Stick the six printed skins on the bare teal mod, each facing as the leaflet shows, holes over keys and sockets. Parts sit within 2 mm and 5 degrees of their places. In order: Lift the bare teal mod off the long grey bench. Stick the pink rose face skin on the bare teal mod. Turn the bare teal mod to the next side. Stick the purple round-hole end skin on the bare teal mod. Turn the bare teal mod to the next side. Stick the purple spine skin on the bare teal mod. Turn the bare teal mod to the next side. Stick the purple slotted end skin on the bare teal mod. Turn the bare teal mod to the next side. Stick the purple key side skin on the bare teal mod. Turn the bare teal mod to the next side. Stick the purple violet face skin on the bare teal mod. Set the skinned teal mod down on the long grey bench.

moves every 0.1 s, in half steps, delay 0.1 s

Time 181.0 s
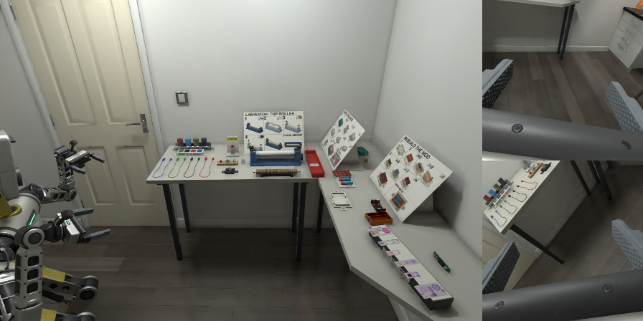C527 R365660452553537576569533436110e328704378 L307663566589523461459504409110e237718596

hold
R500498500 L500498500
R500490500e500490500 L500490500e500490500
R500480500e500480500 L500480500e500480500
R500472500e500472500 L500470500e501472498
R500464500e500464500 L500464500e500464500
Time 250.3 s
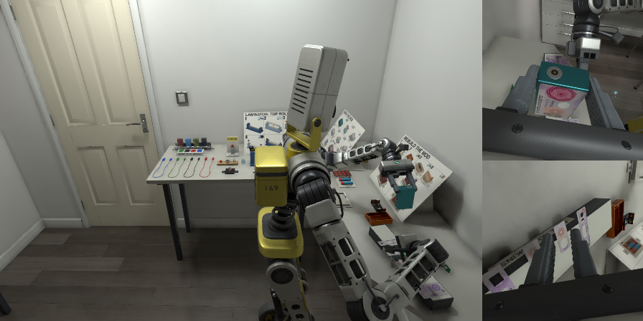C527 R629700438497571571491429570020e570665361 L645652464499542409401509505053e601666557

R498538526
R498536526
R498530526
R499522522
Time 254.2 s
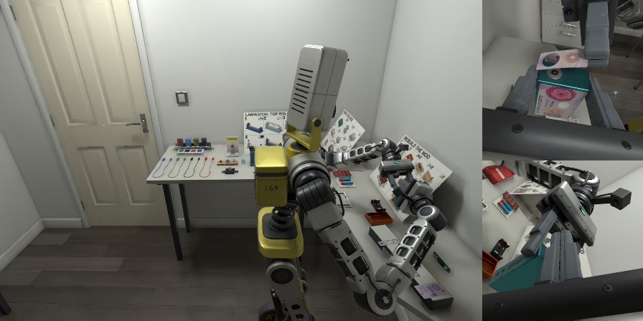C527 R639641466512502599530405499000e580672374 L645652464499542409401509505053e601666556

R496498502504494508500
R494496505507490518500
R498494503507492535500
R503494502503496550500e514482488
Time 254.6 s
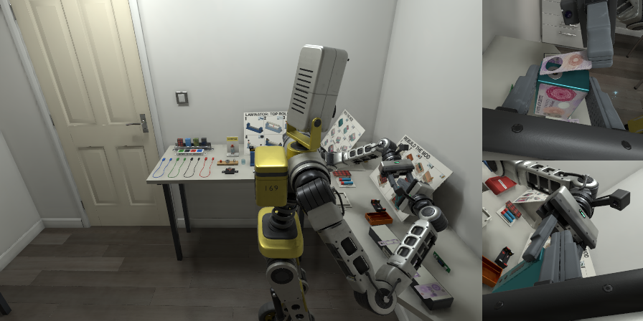C527 R638640467507500600538408497000e581672375 L645652464499542409401509505053e601666556

R507496500502498558500
R507498500499500562500
R506504499499500559500
R503508500498500553500
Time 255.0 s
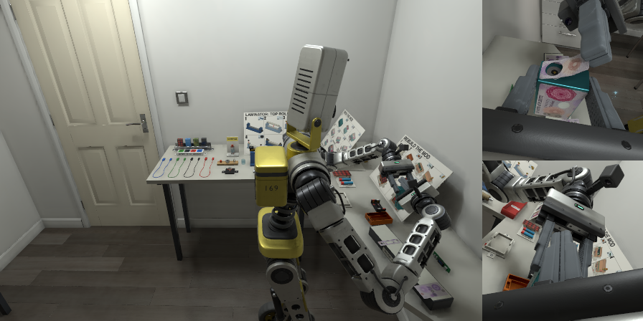C527 R639640467506502600577436497000e584667372 L645652464499542409401509505053e601666556

R503512500499500542500
R503510500500502527500
hold
R500502500499500504500
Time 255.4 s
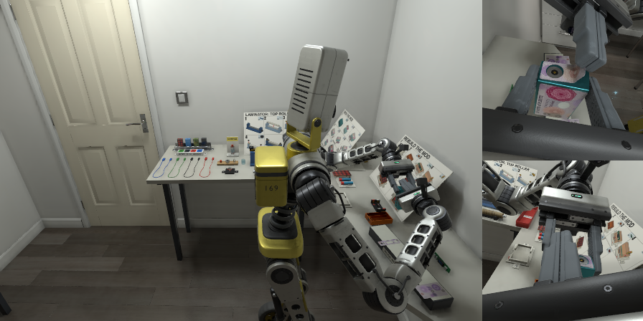C527 R640642467506503600589454496000e584666370 L645652464499542409401509505053e601666556

hold
hold
R503500500500500510500
R504502501501502523500
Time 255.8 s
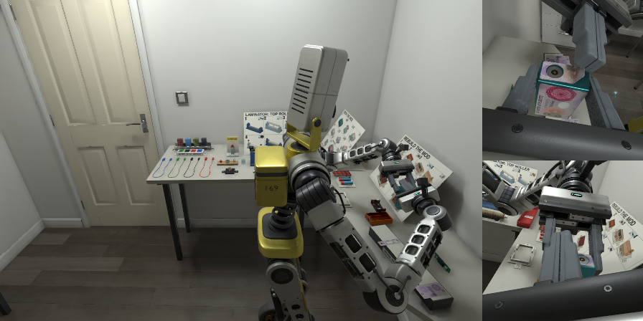C527 R640642467505503600591458497000e584666370 L645652464499542409401509505053e601666556

R507504500500502534500
R508506499500502540500
R508510499501502536500
R506516499501502526500
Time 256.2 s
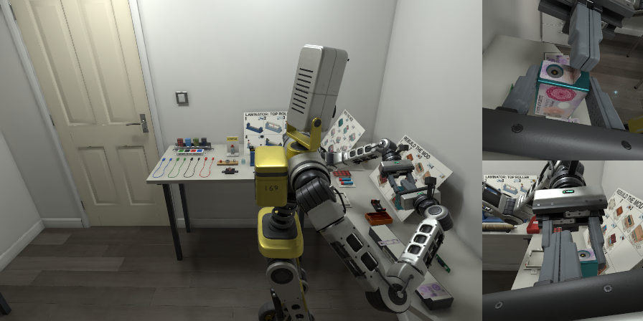C527 R642642467506503600598480495000e585665370 L645652464499542409401509505053e601666557

R503520500
R503522500
hold
hold
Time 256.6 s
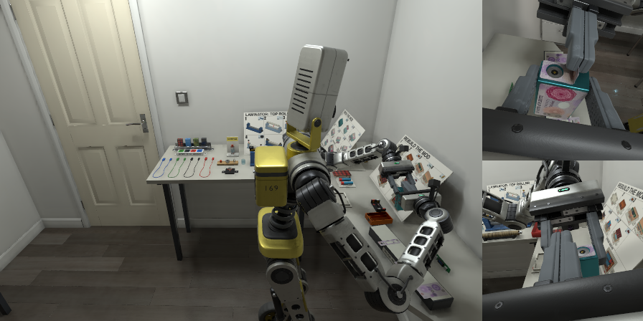C527 R642644467506502600599487495000e585665370 L645653464499543410401509506053e601666556

R500508500496502502500
R500504500496502502512
hold
R500504500
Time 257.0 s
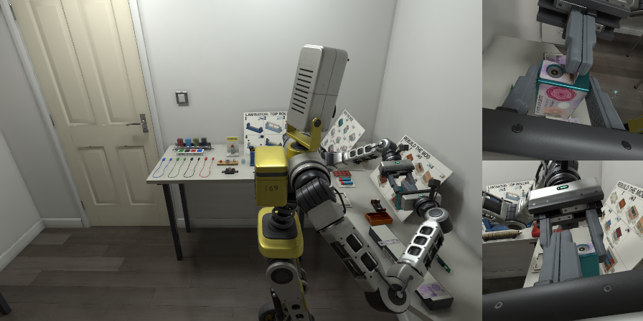C527 R642644467506503600599489494000e585665370 L645652464498542409401509506053e601666556

hold
R498504499498500499500
hold
hold
hold
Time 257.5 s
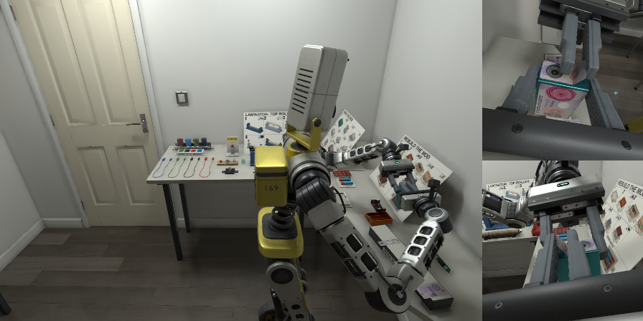C527 R642644467506503600599488495012e585665369 L645651464499542409401509505053e601666556

R500500500500500500521
hold
R500498500500500500510
hold
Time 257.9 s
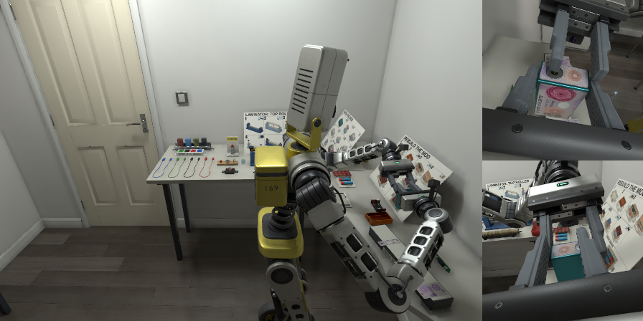C527 R642644467506504600599488494033e585665369 L645651464499542409401509505053e601666556

R500498500499500502500
R500500500494500508500
R499502502489502515500
R497506500489502515500
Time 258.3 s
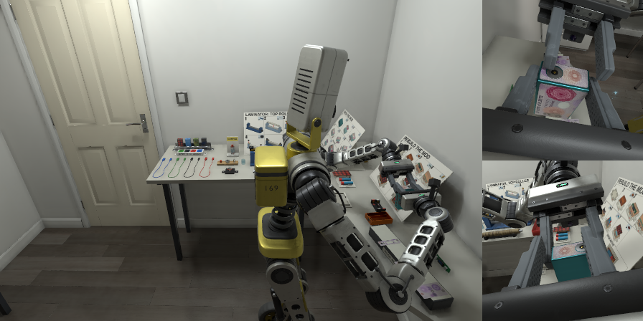C527 R642644467506505600599491495043e585664369 L645652464499542409401509505053e601666556

R496510499492500511500
R484512501
R472510502
R464508501
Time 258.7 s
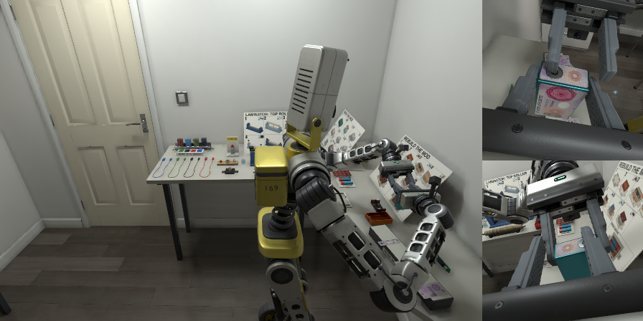C527 R641645467506511599600498494043e586661367 L645652464499542409400508505053e601666556

R464504498
R475494487
R491486471499500502512
R512502459504500498500
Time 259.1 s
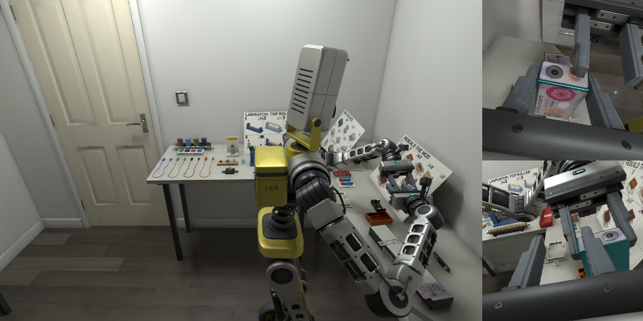C527 R634645466506512599600498494043e582661363 L645652464499542409401509505053e601666556

R532534459509498494529
R547562477513498492500
R550574499514498491504
R538558526512498491500
